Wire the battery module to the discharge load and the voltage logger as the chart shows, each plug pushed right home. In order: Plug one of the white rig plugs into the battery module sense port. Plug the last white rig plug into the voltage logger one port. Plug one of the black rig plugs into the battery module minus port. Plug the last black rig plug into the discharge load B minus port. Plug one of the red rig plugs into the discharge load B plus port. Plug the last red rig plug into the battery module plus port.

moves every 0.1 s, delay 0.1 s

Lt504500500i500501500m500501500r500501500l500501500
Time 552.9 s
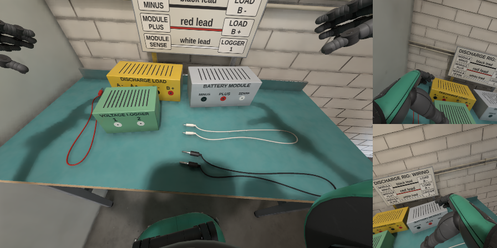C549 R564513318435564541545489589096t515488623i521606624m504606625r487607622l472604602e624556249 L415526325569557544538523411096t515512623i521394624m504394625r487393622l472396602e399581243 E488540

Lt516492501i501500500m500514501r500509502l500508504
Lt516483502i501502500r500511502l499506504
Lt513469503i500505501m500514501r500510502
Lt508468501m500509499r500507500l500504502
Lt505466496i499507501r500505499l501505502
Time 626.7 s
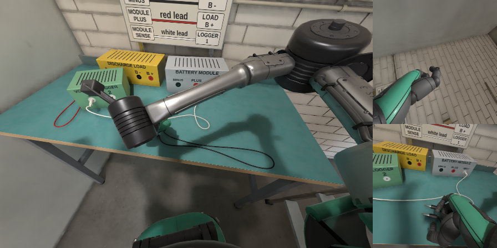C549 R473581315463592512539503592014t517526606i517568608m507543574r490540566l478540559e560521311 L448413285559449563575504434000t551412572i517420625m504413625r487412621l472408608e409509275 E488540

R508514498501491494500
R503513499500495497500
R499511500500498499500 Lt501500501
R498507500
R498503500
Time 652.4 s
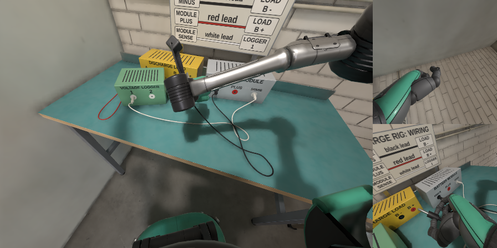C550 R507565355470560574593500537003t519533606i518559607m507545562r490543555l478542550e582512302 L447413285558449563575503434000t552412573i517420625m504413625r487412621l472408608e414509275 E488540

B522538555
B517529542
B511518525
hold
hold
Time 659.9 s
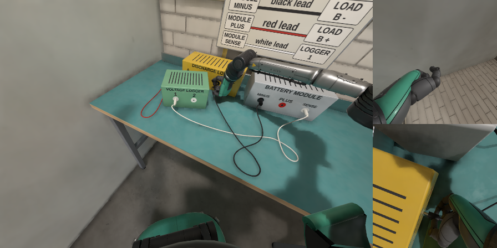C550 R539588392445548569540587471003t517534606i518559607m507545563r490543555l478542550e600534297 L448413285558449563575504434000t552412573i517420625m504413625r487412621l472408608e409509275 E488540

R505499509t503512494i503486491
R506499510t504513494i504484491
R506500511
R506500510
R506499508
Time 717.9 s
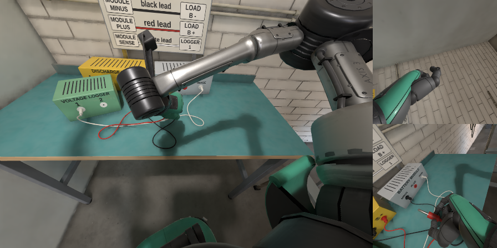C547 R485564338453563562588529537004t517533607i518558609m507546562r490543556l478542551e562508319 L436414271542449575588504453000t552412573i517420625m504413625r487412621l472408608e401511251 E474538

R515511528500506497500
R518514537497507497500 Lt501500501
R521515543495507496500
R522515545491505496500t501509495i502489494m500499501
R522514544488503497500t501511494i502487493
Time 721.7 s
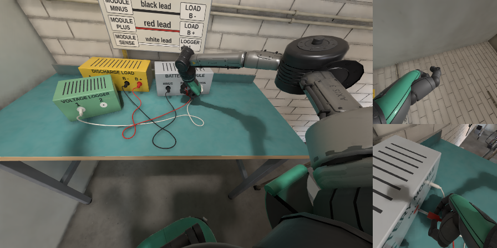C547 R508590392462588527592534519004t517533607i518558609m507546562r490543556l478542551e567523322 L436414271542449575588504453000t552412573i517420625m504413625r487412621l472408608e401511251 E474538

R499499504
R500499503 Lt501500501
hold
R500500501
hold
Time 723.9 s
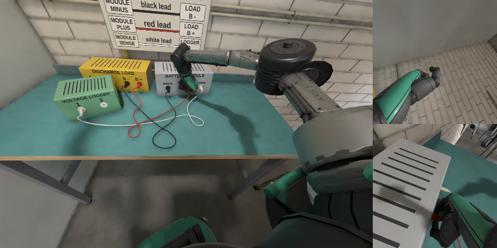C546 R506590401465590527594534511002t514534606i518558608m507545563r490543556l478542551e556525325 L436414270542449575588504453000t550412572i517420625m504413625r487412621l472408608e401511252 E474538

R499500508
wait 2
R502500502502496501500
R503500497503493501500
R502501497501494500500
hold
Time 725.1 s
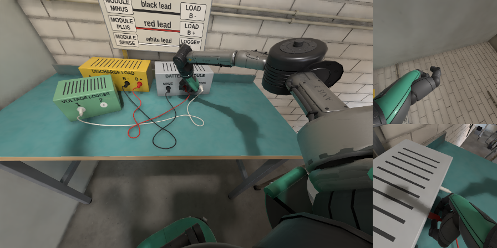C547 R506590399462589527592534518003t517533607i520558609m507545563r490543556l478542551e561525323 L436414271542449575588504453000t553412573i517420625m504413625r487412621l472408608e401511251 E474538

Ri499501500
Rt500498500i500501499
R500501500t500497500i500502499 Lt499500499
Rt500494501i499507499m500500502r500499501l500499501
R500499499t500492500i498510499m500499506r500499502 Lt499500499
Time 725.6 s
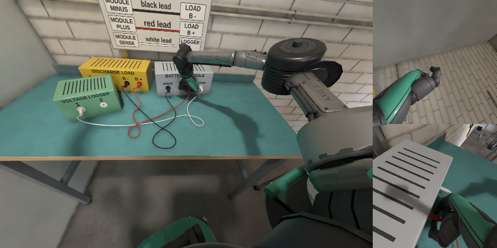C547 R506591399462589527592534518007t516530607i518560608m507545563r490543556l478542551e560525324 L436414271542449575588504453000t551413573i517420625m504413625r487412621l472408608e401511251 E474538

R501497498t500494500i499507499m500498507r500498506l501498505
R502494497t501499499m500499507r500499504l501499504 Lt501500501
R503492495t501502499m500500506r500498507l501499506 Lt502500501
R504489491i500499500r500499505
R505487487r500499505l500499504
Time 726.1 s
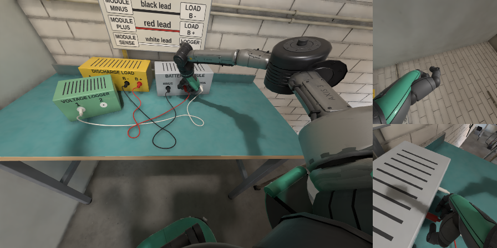C547 R507588398462589527592534518016t517525607i517568607m507543572r490540563l479540557e564523323 L436414271542449575588504453000t552412573i517420625m504413625r487412621l472408608e401511251 E474538

R506485484t500501500r500500502l500500502
R506484482l500500501
R505486483
R503488485
R502491489
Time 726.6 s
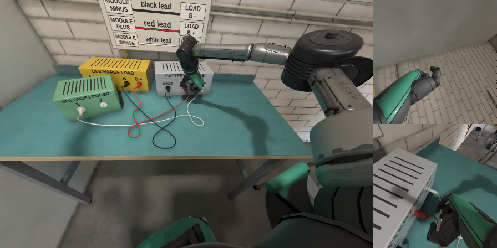C547 R510581390462589527592534519014t517526606i517567607m507544574r490540566l478539559e571520321 L436414271542449575588504453000t553413573i517420625m504413625r487412621l472408608e401511251 E474538

R501495493
R501497497
hold
Lt499500500
hold
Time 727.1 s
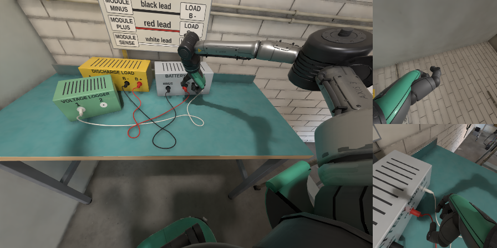C547 R511578386462589527592534519014t517526606i517567607m507544574r490540566l478539559e573519320 L436414271542449575588504453000t552413573i517420625m504413625r487412621l472408608e401511251 E474538

Rt500497500i500503500
R500496500t499492500i499509500
R500490499t498489504i498514505 Lt499500499
R500482498502500500500t497485512i498517514e504491497
R500476495504498500500t499486516i499514516e506488495 Lt499500499
R499469489508496499500i500508510
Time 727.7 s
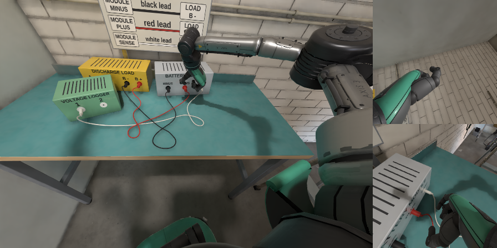C547 R511573386462588529592533520036t515513614i515585618m507544574r490540566l478539559e575515318 L436414271542449575588504453000t551412572i517420625m504413625r487412621l472408608e401511251 E474538

R499466483513495497500 Lt501500501
R499466477518493495500t500499501
R499469473522492494500t500499500 Lt502500501
R499473472525493492500
R499477472525495490500
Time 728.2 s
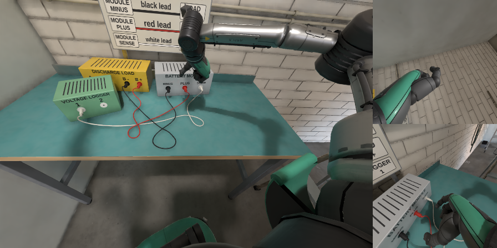C547 R510555376465578551591516539046t515505623i515590624m507544574r490540566l478539559e584510313 L436414271542449575588504453000t552413573i517420625m504413625r487412621l472408608e401511252 E474538

R498481476522497491500
R498486482518498493500
R499492489512499494500
R499495493507500496500e494493500
R500497497504500498500
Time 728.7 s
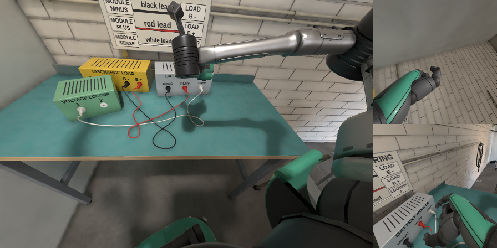C547 R510547367472562573589489544047t515505623i515590624m507544574r490540566l478539559e582507313 L436414271542449575588504453000t553413573i517420625m504413625r487412621l472408608e401511252 E474538

hold
Lt499500500
R500500500
hold
hold
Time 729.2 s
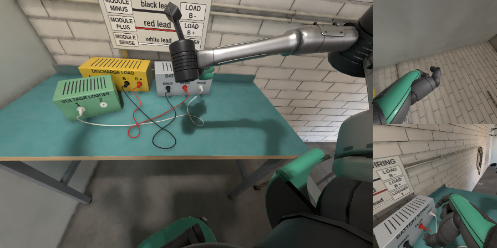C547 R510546366473561575589487543047t515505623i515590624m507544574r490540566l478539559e582506312 L436414271542449575588504453000t552413573i517420625m504413625r487412621l472408608e401511251 E474538

hold
Lt499500499
hold
Lt499500499
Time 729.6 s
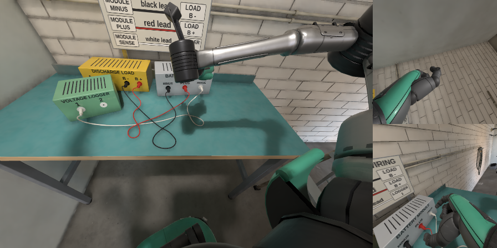C547 R510546366473561575589487543047t515505623i515590624m507544574r490540566l478539559e582506313 L436414271542449575588504453000t551413573i517420625m504413625r487412621l472408608e401511251 E474538

hold
Lt501500501
hold
hold
Lt501500500
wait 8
Lt499500500
hold
hold
hold
hold
Lt499500499
hold
hold
Lt501500501
hold
hold
hold
Lt501499500
done
